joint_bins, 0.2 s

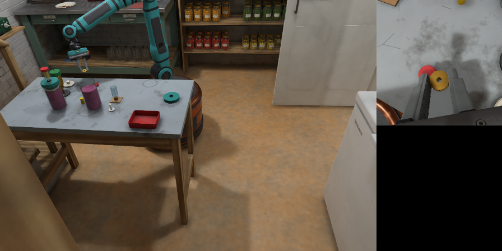R joints 51 -2 111 37 71 83, 518 -366 910, 47 31 -82, 55 -84 0, 24. Base. Camera 2002 437 1674, -78 -10 -62, -9 99 -6

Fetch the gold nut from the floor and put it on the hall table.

133 138 135 138 117 114 1 128 128 128
